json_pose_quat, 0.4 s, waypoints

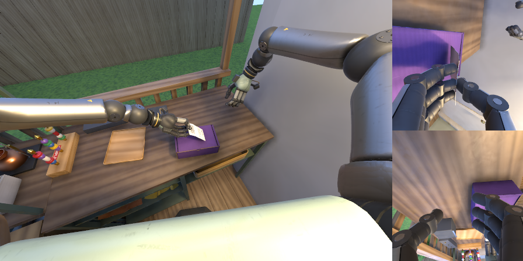R 652 -254 196, -1 41 -91, -100 -5 -1, 43, tips 0 -31 145, 23 30 147, 0 29 147, -23 30 146. L 513 -21 162, 6 -82 -57, 4 -57 82, 0, tips 0 5 144, 23 -10 147, 0 -7 142, -23 -10 147. Base. Head -7 53. Camera 129 -9 657, 59 -8 -80, -12 -99 0
{"right": {"position": [0.652, -0.254, 0.196], "rotation": [0.146, -0.710, 0.672, 0.149], "gripper": 0.043, "thumb": [0.000, -0.031, 0.145], "index": [0.023, 0.030, 0.147], "middle": [0.000, 0.029, 0.147], "ring": [-0.023, 0.030, 0.146]}, "left": {"position": [0.513, -0.021, 0.162], "rotation": [0.462, 0.886, 0.030, 0.016], "gripper": 0.000, "thumb": [0.000, 0.005, 0.144], "index": [0.023, -0.010, 0.147], "middle": [0.000, -0.007, 0.142], "ring": [-0.023, -0.010, 0.147]}, "base": [0.000, 0.000, 0.000], "head": [-0.125, 0.925]}

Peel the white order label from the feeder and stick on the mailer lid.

{"right": {"position": [0.652, -0.254, 0.195], "ring": [-0.023, 0.029, 0.146]}, "left": {"position": [0.514, -0.017, 0.140], "rotation": [0.428, 0.903, 0.029, 0.016], "thumb": [0.000, -0.006, 0.138], "middle": [0.000, 0.006, 0.135]}, "head": [-0.127, 0.927]}
